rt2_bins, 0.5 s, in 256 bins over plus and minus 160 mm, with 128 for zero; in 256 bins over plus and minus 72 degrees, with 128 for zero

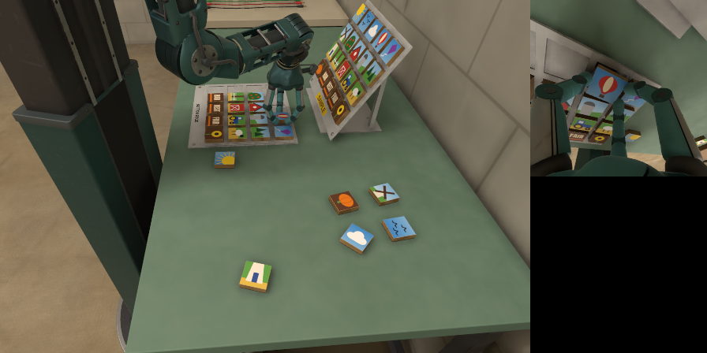R 225 271 853, -1 -15 -99, 28 -95 14, 42, tips 0 -52 154, 15 9 152, -16 9 152. Base. Camera 338 -499 1378, -14 71 -69, 98 21 1

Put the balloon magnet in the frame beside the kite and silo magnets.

0 129 128 125 128 128 128 188 128 126 128 128 128 128 128 128 128 128 128 128
